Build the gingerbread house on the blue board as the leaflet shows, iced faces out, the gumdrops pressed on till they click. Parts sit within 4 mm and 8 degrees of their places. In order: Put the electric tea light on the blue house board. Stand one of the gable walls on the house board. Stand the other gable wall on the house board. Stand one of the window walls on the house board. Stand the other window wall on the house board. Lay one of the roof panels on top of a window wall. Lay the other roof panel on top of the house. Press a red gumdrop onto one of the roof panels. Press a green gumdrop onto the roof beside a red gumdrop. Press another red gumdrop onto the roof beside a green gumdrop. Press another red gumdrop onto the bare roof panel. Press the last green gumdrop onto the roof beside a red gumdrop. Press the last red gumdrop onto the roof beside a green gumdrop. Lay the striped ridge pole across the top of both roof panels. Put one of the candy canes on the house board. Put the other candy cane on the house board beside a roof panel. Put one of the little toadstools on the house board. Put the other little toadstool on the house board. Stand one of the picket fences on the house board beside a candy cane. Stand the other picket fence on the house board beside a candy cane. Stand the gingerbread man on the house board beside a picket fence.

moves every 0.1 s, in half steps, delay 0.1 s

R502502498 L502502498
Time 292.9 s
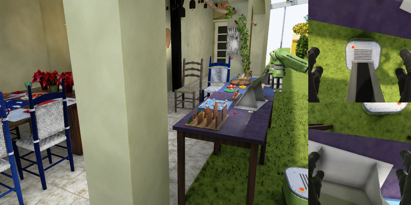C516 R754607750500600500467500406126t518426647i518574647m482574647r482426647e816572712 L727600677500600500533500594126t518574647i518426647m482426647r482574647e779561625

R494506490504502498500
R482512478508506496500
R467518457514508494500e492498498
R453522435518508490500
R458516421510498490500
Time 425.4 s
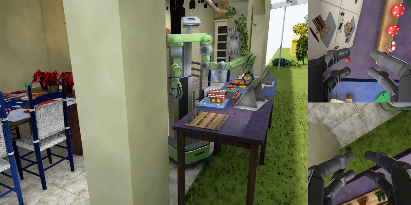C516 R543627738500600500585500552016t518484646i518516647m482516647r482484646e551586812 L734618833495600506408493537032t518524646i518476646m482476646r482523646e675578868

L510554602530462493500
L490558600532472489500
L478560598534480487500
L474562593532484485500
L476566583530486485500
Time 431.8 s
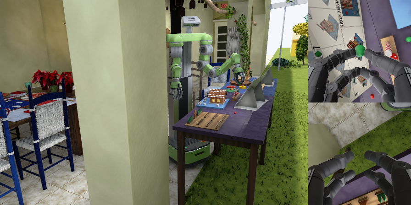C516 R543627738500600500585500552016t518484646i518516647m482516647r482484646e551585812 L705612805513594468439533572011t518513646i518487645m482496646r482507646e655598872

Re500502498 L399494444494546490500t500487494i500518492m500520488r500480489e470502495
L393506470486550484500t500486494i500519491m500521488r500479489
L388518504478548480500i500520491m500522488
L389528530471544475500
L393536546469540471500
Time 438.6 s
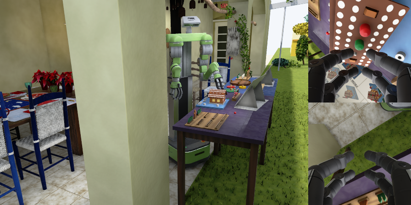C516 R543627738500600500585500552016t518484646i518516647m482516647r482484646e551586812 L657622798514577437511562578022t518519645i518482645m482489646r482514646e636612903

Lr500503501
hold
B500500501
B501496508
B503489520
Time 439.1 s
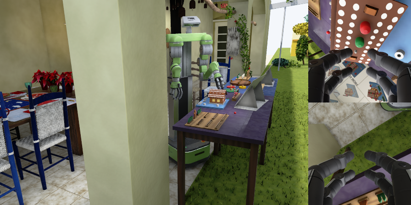C516 R543627738500600500585500552016t518484646i518516647m482516647r482484646e551586812 L657621799514577437511562578024t518520646i518480646m482480646r482520647e636612903

B506480535
B508472549
B510465561
B512461569
B514459574
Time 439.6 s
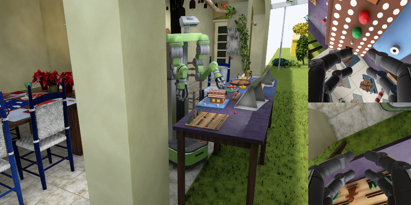C516 R558627723500600500576500565016t518484646i518516647m482516647r482484646e553586800 L661621801524577440498562579024t518520646i518480646m482480646r482520647e625612902

B514457577
B513458576
B513460572
B512464565
B509469555
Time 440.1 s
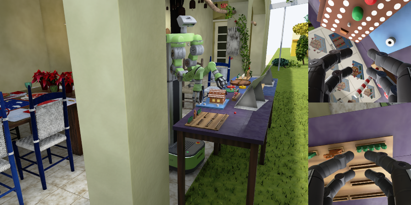C516 R588627704500600500556500583016t518484646i518516647m482516647r482484646e563586776 L666621805539577449478562575024t518520646i518480646m482480646r482520647e605612893

B507476542
B504485527
B502493513
hold
hold
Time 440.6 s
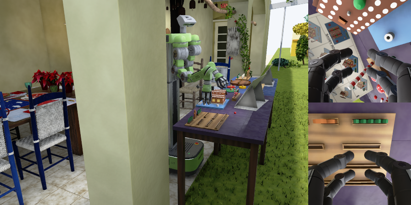C516 R602627698500600500546500589016t518484646i518516647m482516647r482484646e570586766 L668621808544577454469562572024t518520646i518480646m482480646r482520647e596612888

hold
hold
hold
hold
hold
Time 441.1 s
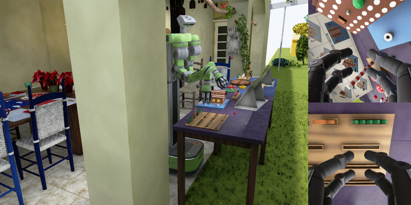C516 R601627698500600500546500589016t518484646i518516647m482516647r482484646e570586766 L668621808544577453469562573024t518520646i518480646m482480646r482520647e596612887

hold
R520502508498500496500t500497500i500503500m500503500r500497500 L518490508502500504500
R546508511496500492500t500493500i500508500m500507500r500493500 L540478515506498510500
R578514516492500488500 L566464521510496516500
R600518518490500484500 L585456528514496520500
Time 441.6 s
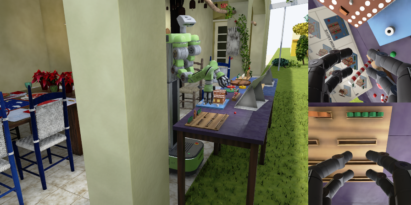C516 R606628699503600499546500589021t518481646i518518647m482519647r482482646e571587766 L672619809542579455467559573024t518520646i518480646m482480646r482520647e599611883

R612520522490500480500 L597452538514498520500
R614520523490500478500 L597454546512500518500
R613520525488500478500 L593462556508504514500
R611520526488498478500 L587472566504506508500
R611520524488498478500 L574492582498512498500
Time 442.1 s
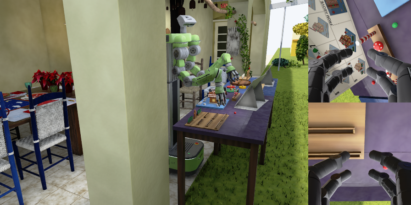C516 R637634704520598490546500589031t518477646i518524647m482523647r482477646e577596767 L697608821527589463458545579024t518520646i518480646m482480646r482520647e623601869

R611520524488500478500 L560510593492518488500
R610524522488500478500 L540528601490524480500
R600528520490500480500 L524536607493526476500
R570538516492500486500 L512538608502528480500
R536542509 L508530608514530484500
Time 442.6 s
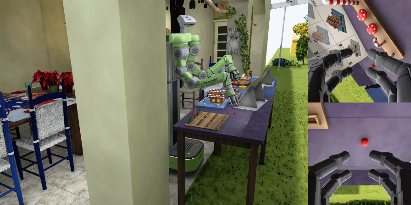C516 R665641710535592482546500589031t518477646i518524647m482523647r482477646e584602769 L710613846530583453480554582024t518520646i518480646m482480646r482520647e627603877

R510530502498500494500 L504526608524532491500
R500512500e494508504 L504524610530534495500e516466518
L502520610536534501500
L502518610540536505500
L502516610542538507500
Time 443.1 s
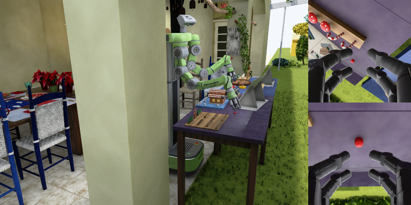C516 R668646710538591481546500589031t518477646i518524647m482523647r482477646e585604770 L711620875522591465509534594024t518520646i518480646m482480646r482520647e628598883

L500514610542538511500
L500514608542538513500
L500512602540538515500
L498510584532530515500
L497506560524522511500
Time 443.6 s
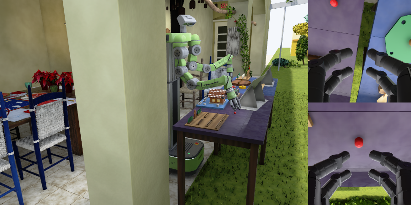C516 R668646710538591481546500589031t518477646i518524647m482523647r482477646e585604770 L710625903504600492540506592024t518520646i518480646m482480646r482520647e636586887

L497500532514512506500
hold
hold
hold
hold
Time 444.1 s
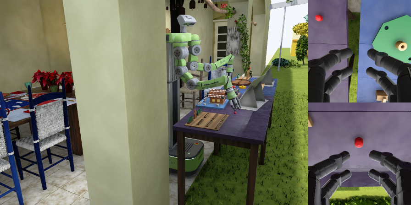C516 R668646710538591481546500589031t518477646i518524647m482523647r482477646e585604770 L710625909499600499546501589024t518520646i518480646m482480646r482520647e639583888

L498500500
hold
hold
hold
R498514498t500504500i500495500m500495500r500504500e504516498
R496528498500500502500
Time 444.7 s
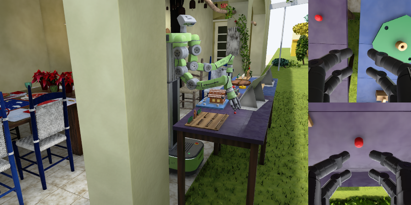C516 R668646710538590481546500589031t518477646i518524647m482523647r482477646e585604770 L710625909500600500546500589024t518520646i518480646m482480646r482520647e639583888

R496534498t500504500i500495500m500495500r500504500
R500526498t500504500i500495500m500495500r500504500
R498522502t500504500i500495500m500495500r500504500
Rt500504500i500495500m500495500r500504500
Rt500504500i500495500m500495500r500504500 L498498500
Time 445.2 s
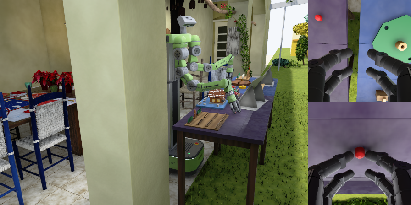C516 R668653710537591481546500589018t518483646i518517647m482516647r482482646e585607770 L710625909500600500546500589024t518520646i518480646m482480646r482520647e639584888

Rt500504500i500495500m500495500r500504500
Rt500499500i500499500m500495500r500504500
Rm500495500r500505500
Ri500500499m500495500r500505500
Rm500495500r500505500
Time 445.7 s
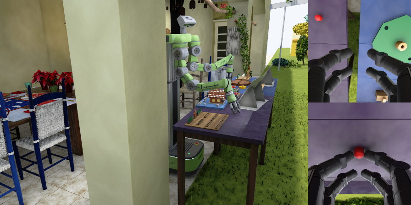C516 R668653710537591481546500589015t518484647i518515647m482509647r482489646e585607770 L710625909500600500546500589024t518520646i518480646m482480646r482520647e639584888

Rr500505500
Rr500505500
Rt500504499i500494498m500494497r500505498
Rt500510496i500485494m500485492r500513493
Rt500516494i500477490m500477487r500521488
Rt500516493i500478490m500477487r500522488
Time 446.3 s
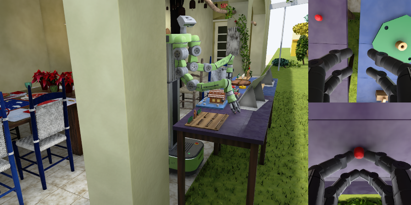C516 R667653710537591481546500589012t518485646i518514646m482505647r482493646e584607770 L710625909500600500546500589024t518520646i518480646m482480646r482520647e639584888

Rt500510496i500486494m500484492r500514493
Rt500508497i500488496m500487494r500512494
Rt500506498i500492497m500490495r500509496
hold
Rt500508497i500489496m500487494r500512495
R498496500t500506498i500491497m500490496r500509496
R498480504
R498462512496500500500m500490495
R497446542490500504500t500507498i500490497m500489495r500510496
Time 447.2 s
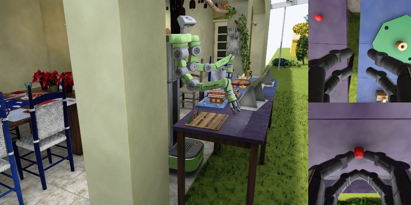C516 R667652710537591481546500589011t518486646i518513646m482505647r482493646e584607770 L710625909500600500546500589024t518520646i518480646m482480646r482520647e639584888

R496442576484500508500t500508497i500489496m500488494r500511495
R498438596480500510500t500510496i500487495m500485493r500514494
R498440600480500510500t500511495i500484493m500483491r500516492
R498438600480500510500t500512495i500482492m500481490r500518491
R498440598480500512500t500514494i500480490m500479488r500520489
